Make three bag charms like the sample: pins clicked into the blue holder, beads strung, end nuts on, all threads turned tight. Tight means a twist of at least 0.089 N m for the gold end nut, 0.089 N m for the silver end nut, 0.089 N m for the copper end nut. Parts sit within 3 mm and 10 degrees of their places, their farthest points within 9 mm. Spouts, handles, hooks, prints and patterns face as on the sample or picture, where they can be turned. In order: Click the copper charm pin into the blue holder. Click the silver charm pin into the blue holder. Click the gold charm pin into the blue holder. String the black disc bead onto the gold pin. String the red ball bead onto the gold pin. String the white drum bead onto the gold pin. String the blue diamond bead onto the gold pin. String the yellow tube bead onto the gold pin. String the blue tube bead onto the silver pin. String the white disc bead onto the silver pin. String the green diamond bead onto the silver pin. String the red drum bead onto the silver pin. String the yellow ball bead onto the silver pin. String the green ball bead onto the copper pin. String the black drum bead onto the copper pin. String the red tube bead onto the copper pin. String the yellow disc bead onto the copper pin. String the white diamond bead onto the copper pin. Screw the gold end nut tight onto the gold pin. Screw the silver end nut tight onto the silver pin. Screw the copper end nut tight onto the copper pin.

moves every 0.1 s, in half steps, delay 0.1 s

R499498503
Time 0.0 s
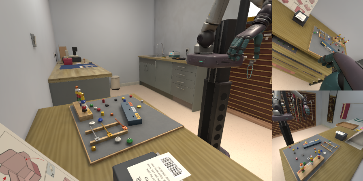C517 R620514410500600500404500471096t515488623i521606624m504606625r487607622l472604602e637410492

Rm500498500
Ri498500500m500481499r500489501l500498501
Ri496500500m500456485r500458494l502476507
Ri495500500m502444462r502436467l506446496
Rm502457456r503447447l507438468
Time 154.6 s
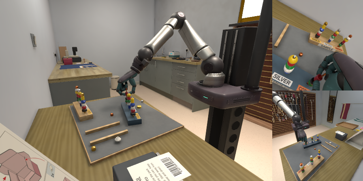C517 R487561431502599489402500479006t518531606i519560608m507545564r490542558l478541552e567464497

R519430501500530500500t499492500m500499507r500499506l501498503e554454465
R533446502500536500500m500500506l500499502e561446445
R547472501500540500500i499501500m500500505r500500504l500500502e560444432
R555494504500544500500l500500502e556448425
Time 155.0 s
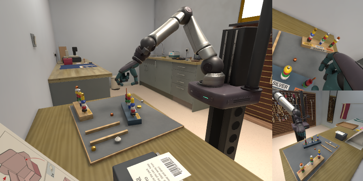C517 R489549431501599489400500494023t517520606i517574608m507544571r490540563l479539555e576457492

R555516504502544499500r500500502e541460426
R550530504502544499500l500500502e523472434
R541542504500544500500r500500501e497486449
R532550505500544500500l500500502
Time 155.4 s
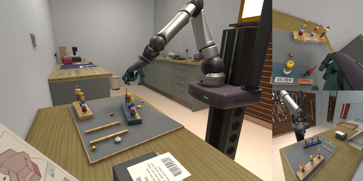C517 R498550432498599490402500520023t517520606i516574608m506544574r490540565l478539557e584449480

R523554503500544500500
R517556502500544500500
R512558500500542500500
R507560501501542502500
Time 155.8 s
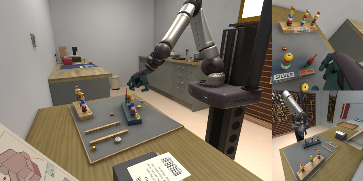C517 R503559432495599490411500546023t517520606i516574608m506544574r490540566l478539559e578450474

R505560502501544502500
R503560501500544500500e415544483
R503556501500540500500e422544484
R503548501500534500500e434542484
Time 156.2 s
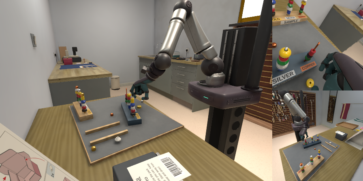C517 R504570432493599492426500567023t517520606i516574608m506544574r490540566l478539559e564456471

R503530501500524500500
R503514501
hold
hold
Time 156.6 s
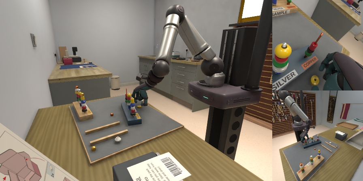C517 R504577432492599493438500578023t517520606i516574608m506544574r490540566l478539559e555461469

hold
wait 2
R502514503t500505500i501495500
R500526504
R500530504i501495500
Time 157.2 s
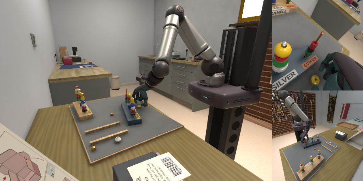C517 R504578432492599493438500579020t517522606i517571608m506544574r490540566l478539559e554461469

R499520503i500495500
R503510501t500502500i500495500
Rt500497500i501495500
Ri501495500
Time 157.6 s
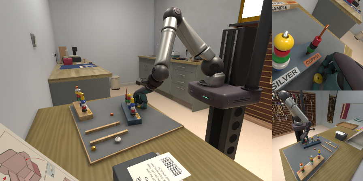C517 R504582433492599493438500578014t517526606i517565608m507544574r490540566l478539559e551464468

Ri501495500
Ri500495500
Ri500495500
Ri501495500
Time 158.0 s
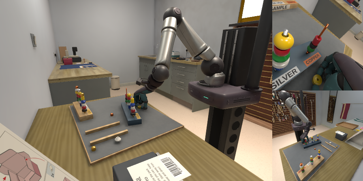C517 R504582433492599493438500578014t517522606i518560608m507544574r490540566l478539559e551464468

Ri501497500
Rt500503499i500498498
Rt500505499i500498498m500500497r500500497l501500498
hold
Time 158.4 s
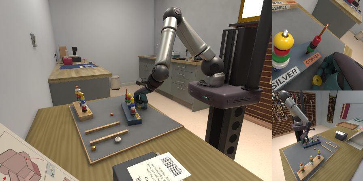C517 R504582433492599493438500578013t517523606i519557608m507544574r490540566l478539559e551464468

R501500502i501496498m500500497r500500497l501501497
Rm500500497r500500497
Rm500500497r500500497l500500498
Rm500500497r500500497l500500498
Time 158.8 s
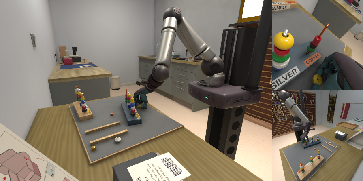C517 R504582433492599493438500578011t517525607i519559608m507544570r490540562l479540556e551464468

R501500502
Rm500500497r500501498l500501498
hold
R501488502500498500500
R501468502500496500500m500501499r499501499l500500499
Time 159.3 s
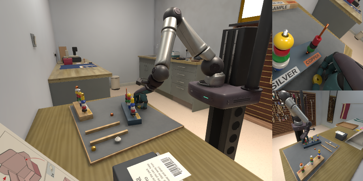C517 R504582433492599493438500578011t517525607i519558608m507544566r490541559l479541554e551464468

R497444502500486500500
R490424503500474500500e568456524
R480414505500464500500e579454531
R470412503500458500500e579460531
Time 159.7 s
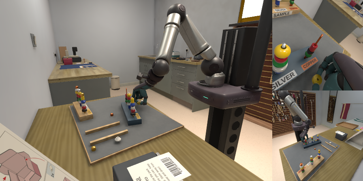C517 R503574433492599493432500574011t517525606i519559608m507545565r490541558l478541553e558459470

R459414505500456500500
R452418504500456500500
R452428504500458500500
R459444505499464503500
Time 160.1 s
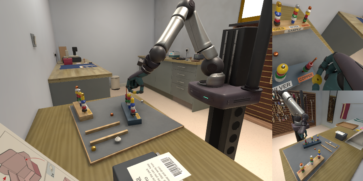C517 R496559433495599491416500554012t517525606i519559608m507545565r490541558l478541553e571452475

R470462503499476503500
hold
R496492500500496500500
hold
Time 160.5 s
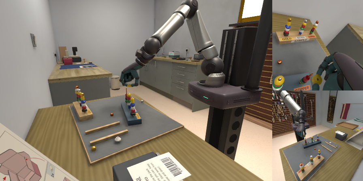C517 R490551434495599490408500539012t517525606i519559608m507545565r490541558l478541553e576451478

hold
hold
R489502497
R479504491
R476506490e468516509
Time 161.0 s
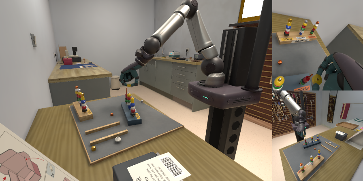C517 R490551434496599491408500539012t517525606i519559608m507545565r490541558l478541553e575452478

R485506494
R495506498
R500508500
R503512501
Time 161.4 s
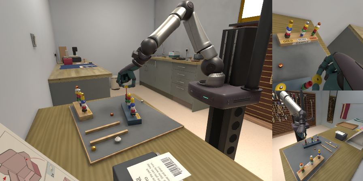C517 R486553432496599491408500539012t517525606i519559608m507545565r490541558l478541553e571454479

R503516501
R503528501
R503540501
R503540501
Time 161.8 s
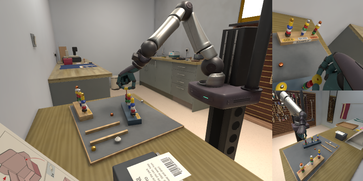C517 R486556432496599491408500539012t517525606i519559608m507545565r490541558l478541553e569455479

R503528501t501502499r500501499
R503512501
hold
hold
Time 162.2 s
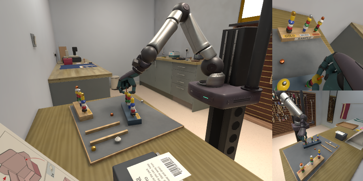C517 R487561432496599491408500539011t517525607i519559608m507545565r490542557l478541553e565457478

hold
R500498500i500497499
R500492500t500501500i500499500
R500470500t500498500i500501500e517492506
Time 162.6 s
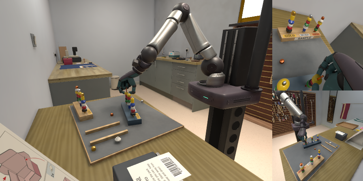C517 R486561432496599491408500539011t518525607i518559608m507545565r490542557l478541553e565457478

R502444495500498500500t499496500i500503500e531484506
R500434468500486500500t499493501i499509499m500500501r500500501l500500501
R499442432502472499500t498491500i499515499m500499505r500499504l501498503
R497464401503462498500t499497500i498511499m500500506
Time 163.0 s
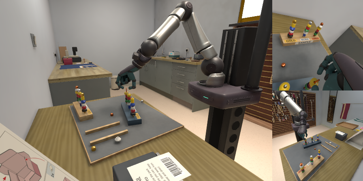C517 R486553429496599490406500535020t517520607i518565608m507545565r490542558l478541553e569455479

R496482383504458500500t500502499i499505499m500500506l501498503e453522485
R497494376504458500500m500500505r500500502l501499502e438532480
R496498374504458500500i500499500r500500502l500500502e435536474
R497500376504458500500r500500502l500500502e436538467
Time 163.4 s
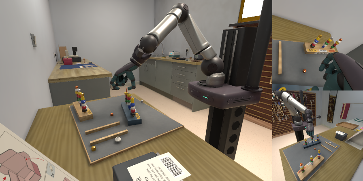C517 R485550409499600493401500511023t517520607i517573607m507544573r490541562l479538557e563457476

R499500375503458501500t500501500r500500502e436540463
R497504376503458501500r500500502l500500502
R497508376503458501500r500500502
R496518378503458501500
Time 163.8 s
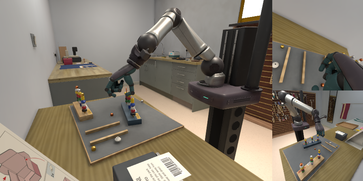C517 R485550387501600496401500485022t517521606i517572608m507544574r490541564l478538559e551464470

R497528380503458501500r500499501e436560444
R498550394502458503500r500499501e437568446
R498572410502458503500
R499592441502460503500
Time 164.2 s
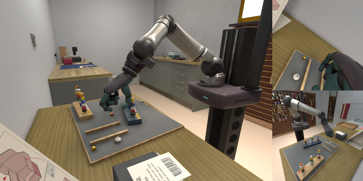C517 R484557366501600498408501460022t517521606i517572608m507544574r490540566l478539559e540474460

R500598468502462503500
R500588488501470502500e464556497
R502568499501476502500e472546504
R501538502
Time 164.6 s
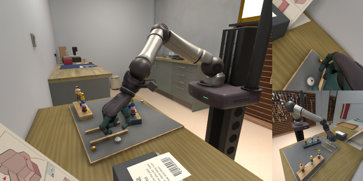C517 R483573360500600500419500442022t517521606i517572608m507544574r490540566l478539559e532485455

R502516503
hold
hold
hold
hold
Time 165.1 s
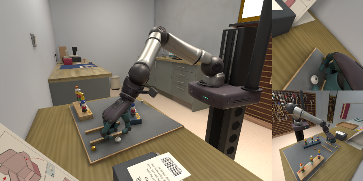C517 R483576360500600500421500438022t517521606i517572608m507544574r490540566l478539559e531489456

hold
hold
R499496503
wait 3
R501514502t501505500i501495500
R501528502
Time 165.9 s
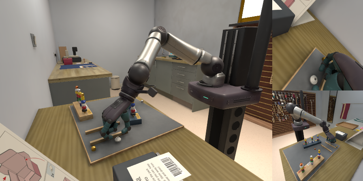C517 R483576360500600500421500438022t517521606i517572608m507544574r490540566l478539559e531489456

R501532502i501495500
R501522502t500502500i500495500
Rt500501500i500495500
Rt500502500i500495500
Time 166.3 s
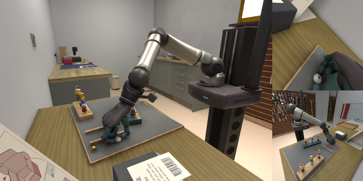C517 R483581360500600500421500438014t517526607i518567608m507544574r490540566l478539559e530490455

Rt500503500i500495500
Rt500504500i500495500
Rt500501500i500499500
Rt500501499i500498499r500500499
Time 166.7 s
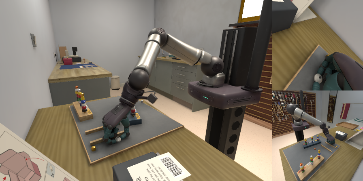C517 R483581360500600500421500438009t517529607i518561608m507544574r490540566l478539559e530490455

Rt501503498i501497498m500500497r500500497l501501497
hold
Rt500504499i501495498m500500497r500500497
R501496502m500500497r500500497l501500498
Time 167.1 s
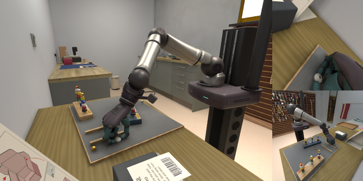C517 R483581360500600500421500438008t518530606i518561608m507544571r490540563l479539557e530490455

R501478502m500500497l500500498
R502454503500502500500m500500497r500500497l500500498
R502422503500506500500m500500497r500500497l500500498e517470514
R504402507500512500500e523460517
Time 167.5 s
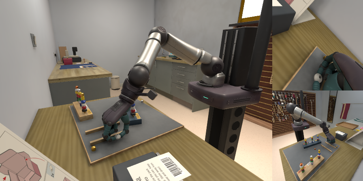C517 R483577360500600500421500439007t518530607i518561608m507544568r490540560l479540555e530489455

R502392524500516500500m500500497r500501498l500501498
R503394546500516500500
R504410576500518500500
R506430597500518500500r500502499l500501499e548446569
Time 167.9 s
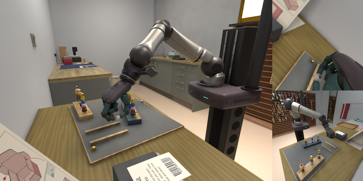C517 R483559365500600500416500446007t518531607i518561608m507544565r490541558l478540552e536480459

R506454613500518500500e550454577
R506470621499518498500e551460579
R505482623499518498500e556462576
R506488625500516500500e558466571
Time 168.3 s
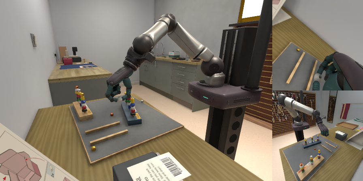C517 R484551384500600500410500456007t518531607i518561608m507544564r490542557l478541552e545471472

R506492625502516499500e562470566
R506494625502518499500e563474563
R506494625500518500500e565476560
R508496624500518500500e566480557
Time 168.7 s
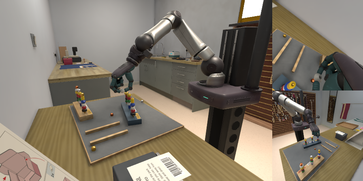C517 R485550406500600500406500466007t518531607i518561608m507544564r490542557l478541552e556465484

R507496620500516500500e563482552
R507496611500516500500e558488546
R505500591500514500500
R504504569502510499500
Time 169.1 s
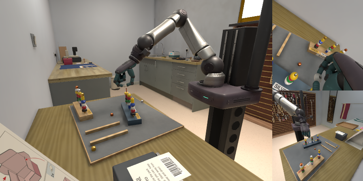C517 R486549426500600500403499476007t518531607i518561608m507544564r490542557l478541552e567462494

R503504537
hold
hold
hold
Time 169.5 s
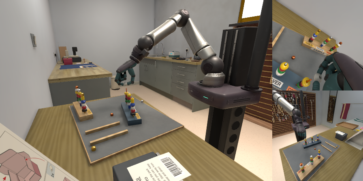C517 R486550433500600500402500479007t518531607i518561608m507544564r490542557l478541552e571461497

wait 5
R506506494
R509512492
R509514492
R507512496
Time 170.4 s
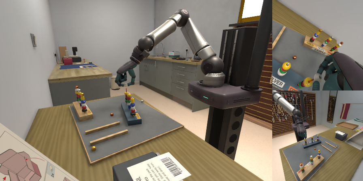C517 R487551432500600500402500479007t518531607i518561608m507544564r490542557l478541552e571461496

R503510498
R502510499
R503510501
R503514501
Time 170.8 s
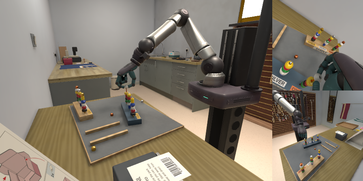C517 R487553432500600500402500479007t518531607i518561608m507544564r490542557l478541552e570461495

R503520501
R503524501
R503522501
R503518501
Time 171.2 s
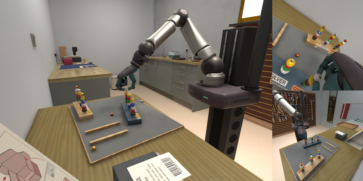C517 R487557432500600500402500479007t518531607i518561608m507544564r490542557l478541552e569461494

hold
hold
hold
Rt500502499i501496499
R502492499t500501500i500499500
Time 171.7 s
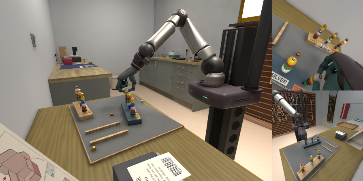C517 R487559432500600500402500479007t518531607i518561608m507544564r490542557l478541552e568461494

R502470499t500499500i500501500e511500512
R499444494498496501500t500496501i500503500
R491430468498488501500t500495500i500505499
R484436435500482500500t499492500i499508499m500499504r500499504l500500502
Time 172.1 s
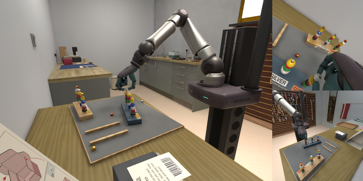C517 R487555431500600500402500478009t518529607i518563609m507544564r490542557l478541552e569461495

R476468404500478500500t499496499i499505499m500500506l500499503
R471500388500478500500t499499499m500500506e419534463
R471528383500476500500m499500506r500500502l501498504e408544455
R472540385500476500500r500500502e407550449
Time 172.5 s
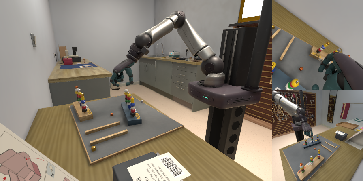C517 R484547420500600500405500468019t517523607i517570608m507543569r490541561l478541554e562464492

R473546387500476500500l501499503e410552442
R471546388498478501500m500500501r500500502e415556438
R470548386499478503500r499500502l500500502e419562433
R470548386499478503500
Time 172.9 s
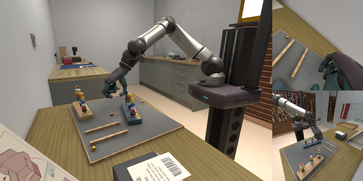C517 R477555397501600500411501453017t517524606i517570607m506543574r490541563l479539558e546473482

R471548388499476503500r500500502
R471548388498476501500r500499501
R471548388498476501500e443580419
R471548388498478501500r500499501e448586415
